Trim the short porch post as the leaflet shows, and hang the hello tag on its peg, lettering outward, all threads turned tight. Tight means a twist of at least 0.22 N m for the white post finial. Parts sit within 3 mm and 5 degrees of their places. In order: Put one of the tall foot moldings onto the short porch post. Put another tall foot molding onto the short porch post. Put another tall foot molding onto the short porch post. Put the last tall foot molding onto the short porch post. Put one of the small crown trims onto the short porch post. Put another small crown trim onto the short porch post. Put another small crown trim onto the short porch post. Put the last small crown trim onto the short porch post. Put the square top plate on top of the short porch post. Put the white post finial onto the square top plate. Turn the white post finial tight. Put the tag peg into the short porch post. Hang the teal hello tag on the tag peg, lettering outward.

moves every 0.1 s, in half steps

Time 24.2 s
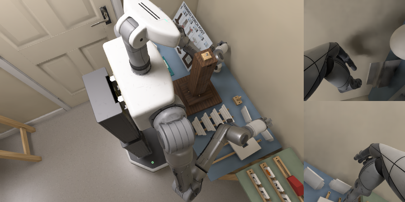C568 R620773319534593516585463538104t509490633i525612635m507613635r489613631e519748241 L591806475474561575408508461014t515470634i516428636m507453580r489457572e508730444

L499504503500498500500
L500512506
L501520508
L502526510499498498500
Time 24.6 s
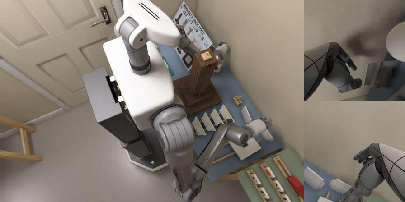C568 R620773319534593516585463538104t509490633i525612635m507613635r489613631e519748241 L592810476472561575409508460014t515470634i516428636m507453580r489457572e509731441

L500530511
L498532507
L496530506
L497526503
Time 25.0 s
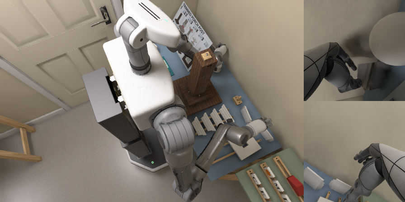C568 R620773319534593516585463538104t509490633i525612635m507613635r489613631e519748241 L592817478472561574409509459014t515470634i516428636m507453580r489457572e512734434

L496518501
L496510500
hold
hold
Lt500499500i500503499
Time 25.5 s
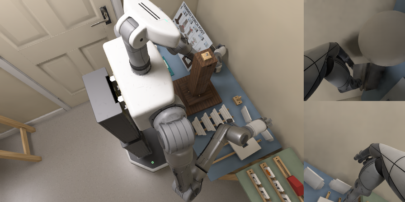C568 R620773319534593516585463538104t509490633i525612635m507613635r489613631e519748241 L592819478472561574409509459014t515470634i516428636m507453580r489457572e513735430

L498498501t500496501i500507500
Li500506500
Lt501495500i501505500
Lt501494500i501506500
